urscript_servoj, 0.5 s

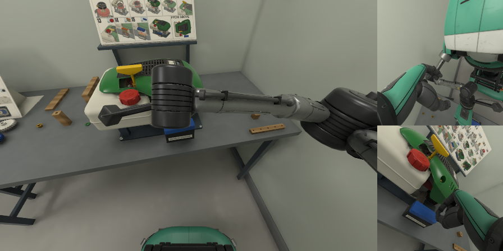R joints 93 20 -76 125 36 -108 74, 457 29 186, 24 -13 -96, 96 18 22, 0, tips 13 39 123, 17 48 124, 6 43 69, -10 40 61, -21 39 56. L joints 138 20 -69 72 147 -103 -42, 352 -5 507, 1 0 -100, 54 84 1, 66, tips 15 -6 125, 24 -87 126, 7 -87 126, -10 -41 66, -21 -39 60. Torso joints 169. Base. Head 0 35. Camera 183 0 448, 66 0 -75, 0 -100 0
servoj([1.6173, 0.3570, -1.3264, 2.1765, 0.6216, -1.8896, 1.2960]) # right
rq_move(255) # right
set_thumb([0.013, 0.039, 0.123]) # right
set_index([0.017, 0.048, 0.124]) # right
set_middle([0.006, 0.043, 0.069]) # right
set_ring([-0.010, 0.040, 0.061]) # right
set_little([-0.021, 0.039, 0.056]) # right
servoj([2.4005, 0.3458, -1.2064, 1.2492, 2.5722, -1.8002, -0.7281]) # left
rq_move(80) # left
set_thumb([0.015, -0.006, 0.125]) # left
set_index([0.024, -0.087, 0.126]) # left
set_middle([0.007, -0.087, 0.126]) # left
set_ring([-0.010, -0.041, 0.066]) # left
set_little([-0.021, -0.039, 0.060]) # left
set_torso([0.169])
set_base([0.000, 0.000, 0.0000])
set_head([0.0011, 0.6195])

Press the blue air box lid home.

servoj([1.6488, 0.3652, -1.3229, 2.1952, 0.6619, -1.9027, 1.3107]) # right
rq_move(254) # right
set_thumb([0.014, 0.036, 0.124]) # right
set_index([0.017, 0.057, 0.126]) # right
set_middle([0.006, 0.043, 0.074]) # right
set_ring([-0.010, 0.040, 0.066]) # right
set_little([-0.022, 0.039, 0.060]) # right
servoj([2.4033, 0.3446, -1.2054, 1.2467, 2.5726, -1.8016, -0.7272]) # left
rq_move(79) # left
set_little([-0.021, -0.039, 0.059]) # left
set_torso([0.168])
set_base([0.000, 0.000, -0.0003])
set_head([0.0025, 0.6188])
